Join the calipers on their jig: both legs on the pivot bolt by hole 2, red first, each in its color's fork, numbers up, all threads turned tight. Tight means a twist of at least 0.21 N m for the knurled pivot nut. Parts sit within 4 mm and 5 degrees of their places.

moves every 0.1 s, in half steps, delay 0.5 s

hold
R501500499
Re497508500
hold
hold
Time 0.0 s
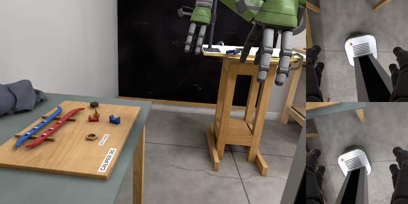C520 R541530474486599492524511596126t518426647i518574647m482574647r482426647e616501457 L563527383492599509510491599126t518574647i518426647m482426647r482574647e637493357

L503498500
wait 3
B504501500
B514504500
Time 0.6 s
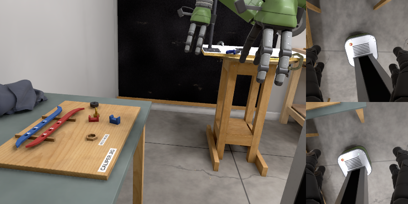C520 R541530474486599492524511596126t518426647i518574647m482574647r482426647e616502457 L563527383492599509510491599126t518574647i518426647m482426647r482574647e636493357

B525507500
B535509500
B544512500
R490502495 B551514500
B554515500
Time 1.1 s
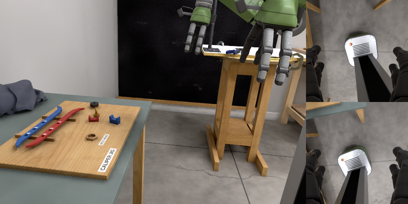C520 R540530473485599492524512596126t518426647i518574647m482574647r482426647e615502457 L562527383492599509510492599126t518574647i518426647m482426647r482574647e636493357

B555515499
B553514499
B549513500
B544512500
B536509500
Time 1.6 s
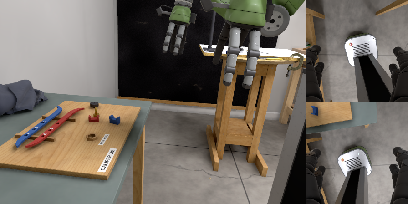C520 R521530466486599492524512596126t518426647i518574647m482574647r482426647e596502449 L543527375492599509510492599126t518574647i518426647m482426647r482574647e617493349

B526507500
B515504500
hold
hold
hold
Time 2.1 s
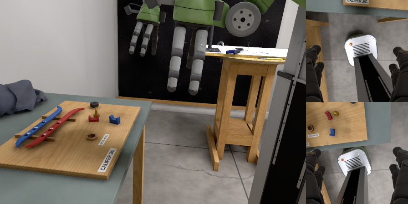C520 R492531454486599492524511596126t518426647i518574647m482574647r482426647e570502438 L514527363492599510510491599126t518574647i518426647m482426647r482574647e590493338

hold
hold
hold
hold
hold
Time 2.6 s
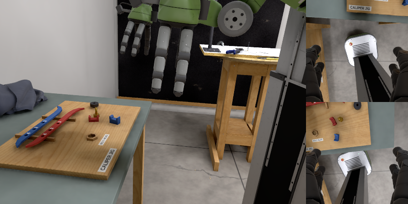C520 R488530452485599492524512596126t518426647i518574647m482574647r482426647e563502435 L510527361492599509510491599126t518574647i518426647m482426647r482574647e584493335

hold
hold
R503502500 L503502500
R500514500e500514500 L500514500e500514500
R500530500e500530500 L500530500e500530500
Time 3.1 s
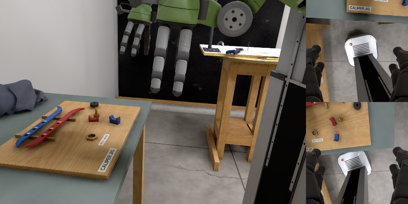C520 R487531452486599492524511596126t518426647i518574647m482574647r482426647e562502435 L509527361492599509510491599126t518574647i518426647m482426647r482574647e583493335

R500544500e501542499 L500544500e500542500
R500548500e500546500 L500548500e500546500
R501542499e500544500 L501542499e500544500
R503530500e499536501 L501530499e499536501
R503514500 L501514499
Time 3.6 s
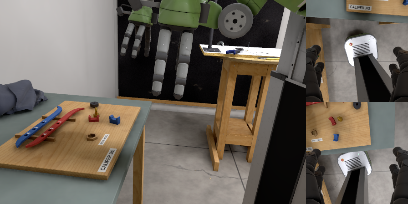C520 R487533452486599492524512596126t518426647i518574647m482574647r482426647e562503435 L510529361492599509510491599126t518574647i518426647m482426647r482574647e583494335

hold
L501500501
hold
R500500500
Rt500502500i500498500m500498500r500502500
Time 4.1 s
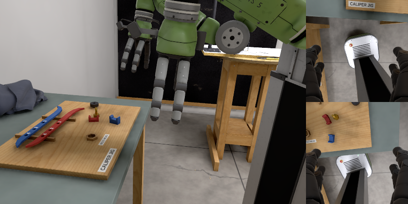C520 R487544452486599492524511596126t518426647i518574647m482574647r482426647e562515435 L509540361492599509511491599126t518574647i518426647m482426647r482574647e583506335

R497502497t500508500i500492500m500492500r500508500
R495502494t500512500i500488500m500488500r500512500
R490504493t500511500i500489500m500489500r500511500
R486506491t500508499i500489499m500489499r500511499
R483506488t500506500i500489500m500489500r500511500
R479508484500502500500t500505500i500489500m500489500r500511500
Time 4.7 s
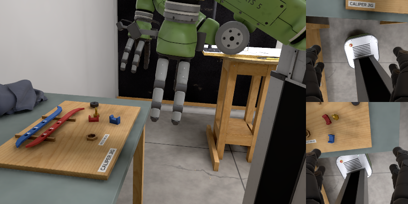C520 R487544452486599492524511596126t518427647i518573647m482573647r482427647e562515435 L509540361492599509510491599126t518574647i518426647m482426647r482574647e583506335

R474512481500504500500t500506500i500488500m500488500r500512500
R468514478500504500500t500507500i500489500m500489500r500511500
R465516478500504500500t500508500i500489500m500489500r500511500
R465516478500504500500t500509500i500488500m500488500r500512500
R467518476499506499500t500509500i500488500m500488500r500512500
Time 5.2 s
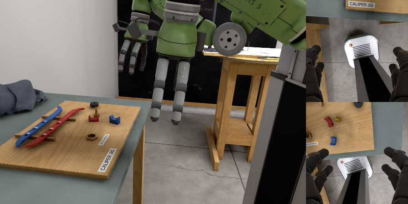C520 R484545450486599492524511596098t518442647i518556647m482556647r482444647e560516436 L509540361492599509510491599126t518574647i518426647m482426647r482574647e583506335

R467518476500506497500t500509500i500488500m500488500r500512500
R467520476503506494500t500509500i500488500m500488500r500512500
R467522476503506494500t500512500i500489500m500489500r500511500
R468524478503506492500t500512500i500494500m500494500r500506500
R471526478503506492500t500512500i500496500m500496500r500504500
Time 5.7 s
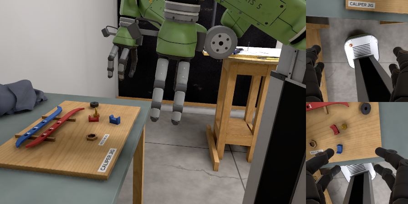C520 R475549444486599493528511595071t518452647i518539647m482539647r482461647e553519438 L509540361492599509510491599126t518574647i518426647m482426647r482574647e583506335

R472528479504506493500t500503500i500495499m500495499r500505499
R475532482504504493500t500512496i500479492m500479492r500521492
R482532487503502494500t500504500i500499500m500499500r500501500
R489532491502502496500t500508498i500493498m500493498r500507498
R495528494503502497500t500499502i500510504m500510504r500490504
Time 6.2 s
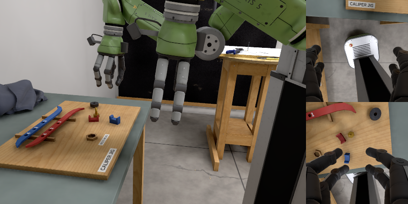C520 R466555438492600495534507594038t518469647i518523647m482523647r482477647e543520438 L509540361492599509510491599126t518574647i518426647m482426647r482574647e583506335

R500522497i500507502m500507502r500493502
R501518499500500500500
R503516500
R501514501500500500500
R501510501
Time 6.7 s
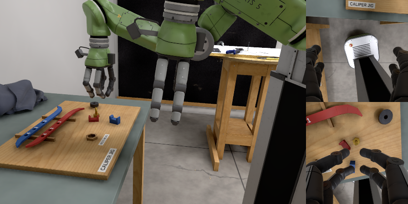C520 R459564433499600499538501593018t518480646i518514645m482514645r482486645e535521437 L509540361492599509510491599126t518574647i518426647m482426647r482574647e583506335

R503506500
hold
hold
hold
Re500476500
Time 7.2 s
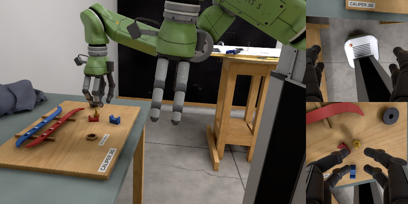C520 R459570433500600500538500592026t518479647i518521647m482521647r482479647e535522436 L509540361492599509510491599126t518574647i518426647m482426647r482574647e583506335

Re500476500
R503496500
hold
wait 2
R501510499
R503520500
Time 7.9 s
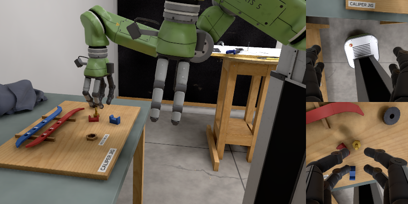C520 R459571433500600500538500592026t518479647i518521647m482521647r482479647e535522436 L509540361492599509510491599126t518574647i518426647m482426647r482574647e583506335

R503524500
R501524501
R501520501
R503514500
hold
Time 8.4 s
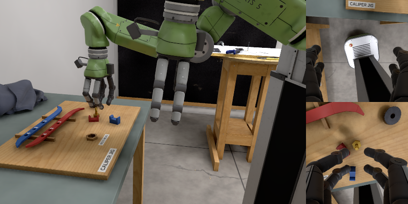C520 R459572433500600500538500592026t518479647i518521647m482521647r482479647e535522436 L509540361492599509510491599126t518574647i518426647m482426647r482574647e583506335

hold
hold
Rt500505500i500495500m500495500r500505500
hold
Rt500505500i500495500m500495500r500505500
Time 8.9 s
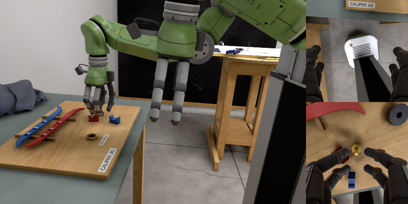C520 R459577433500600500538500592026t518479647i518521647m482521647r482479647e536523437 L509540361492599509510491599126t518574647i518426647m482426647r482574647e583506335

Rt500505500i500495500m500495500r500505500
Rt500505500i500495500m500495500r500505500
Rt500505500i500495500m500495500r500505500
Rt500505500i500495500m500495500r500505500
Rt500505500i500495500m500495500r500505500
Rt500501500i500497500m500495500r500505500
